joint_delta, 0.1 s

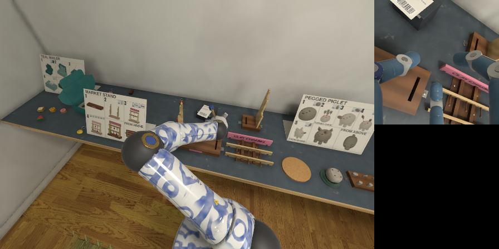R joints -66 63 -73 127 139 35 3, 604 8 978, 76 -17 -63, -22 -98 1, 48, tips 0 -32 147, 27 16 146, -28 16 146. Torso joints 585. Base. Head 2 48. Camera 19 154 1607, 67 2 -74, 4 -100 0

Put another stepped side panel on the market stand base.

R586518495482498567469501t500500500i500500500m500500500 B500500500
